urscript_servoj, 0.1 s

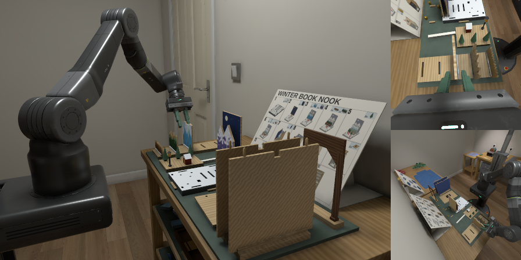R joints -49 58 64 -22 86 146, 523 307 117, 0 -57 -82, -100 1 0, 26. Torso joints 483. Base. Camera 143 -770 377, 36 90 -24, 92 -38 -3
servoj([-0.8477, 1.0120, 1.1166, -0.3876, 1.5012, 2.5568])
rq_move(194)
set_torso([0.483])
set_base([0.000, 0.000, 0.0000])

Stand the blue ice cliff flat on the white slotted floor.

servoj([-0.8488, 1.0119, 1.1173, -0.3869, 1.5024, 2.5572])
rq_move(254)
set_base([0.000, 0.000, -0.0004])
